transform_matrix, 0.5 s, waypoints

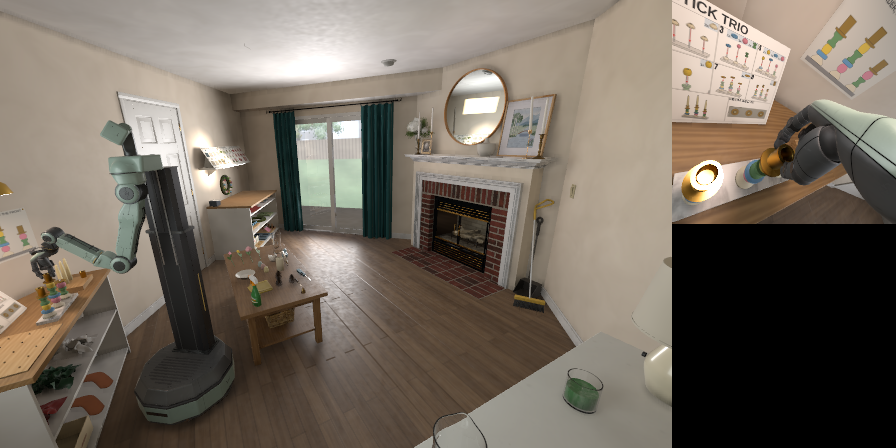R 234 -509 215, -1 0 -100, -8 -100 0, 5, tips 4 39 148, 32 73 149, 8 54 84, -14 50 74. Base. Camera 1353 1292 853, -94 -16 -29, -15 99 -4
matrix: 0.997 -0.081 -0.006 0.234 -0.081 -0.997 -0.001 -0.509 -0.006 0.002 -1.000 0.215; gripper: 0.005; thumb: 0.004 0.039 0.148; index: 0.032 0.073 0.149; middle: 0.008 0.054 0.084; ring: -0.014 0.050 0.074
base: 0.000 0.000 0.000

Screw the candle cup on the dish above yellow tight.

matrix: 0.996 -0.089 -0.010 0.232 -0.089 -0.996 0.000 -0.509 -0.010 0.001 -1.000 0.216; gripper: 0.000; thumb: 0.021 0.047 0.145; index: 0.023 0.065 0.146
